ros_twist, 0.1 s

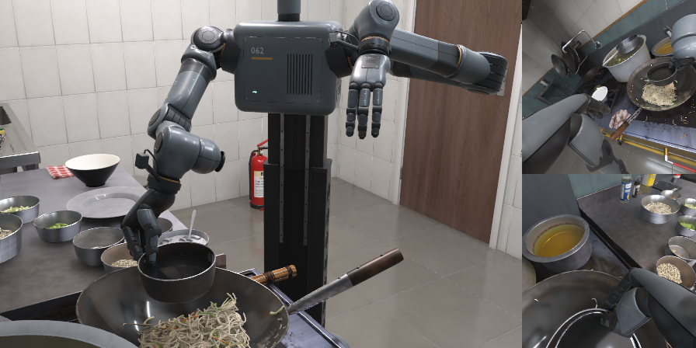R 723 -128 169, 53 34 -78, -16 -86 -48, 0, tips 15 34 123, 23 46 123, 6 51 126, -13 48 121. L 481 237 398, 0 0 -100, -100 0 0, 96, tips 17 13 122, 29 -106 123, 6 -107 125, -18 -107 121. Camera 1516 314 636, -91 -25 -32, -26 97 -1

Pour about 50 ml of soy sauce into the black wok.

right_twist: {linear: {x: 0.000, y: 0.000, z: 0.000}, angular: {x: 0.00, y: 0.00, z: 0.00}}
right_gripper: {position: 0.000}
right_thumb: {thumb_x: 0.000, thumb_y: 0.000, thumb_z: 0.000}
right_index: {index_x: 0.000, index_y: 0.000, index_z: 0.000}
right_middle: {middle_x: 0.000, middle_y: 0.000, middle_z: 0.000}
right_ring: {ring_x: 0.000, ring_y: 0.000, ring_z: 0.000}
left_twist: {linear: {x: 0.000, y: 0.000, z: 0.000}, angular: {x: 0.00, y: 0.00, z: 0.00}}
left_gripper: {position: 0.096}
left_thumb: {thumb_x: 0.000, thumb_y: 0.000, thumb_z: 0.000}
left_index: {index_x: 0.000, index_y: 0.000, index_z: 0.000}
left_middle: {middle_x: 0.000, middle_y: 0.000, middle_z: 0.000}
left_ring: {ring_x: 0.000, ring_y: 0.000, ring_z: 0.000}
